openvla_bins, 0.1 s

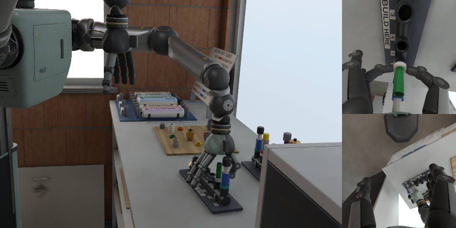R -149 -84 1074, -4 96 27, 20 -25 95, 126, tips 0 -75 145, 23 74 147, 0 74 147, -23 74 147. L 142 202 1192, -4 99 13, 95 0 30, 23, tips 0 23 129, 23 -84 142, 0 -18 131, -23 -85 142. Base. Camera 573, 4 -96 -27

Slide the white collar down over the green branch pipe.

128 128 128 128 128 128 255 128 128 128 128 128 128 128 128 128 128 128 128 128 127 127 128 128 128 16 128 130 129 128 129 128 128 125 130 128 127 128 128 128 128
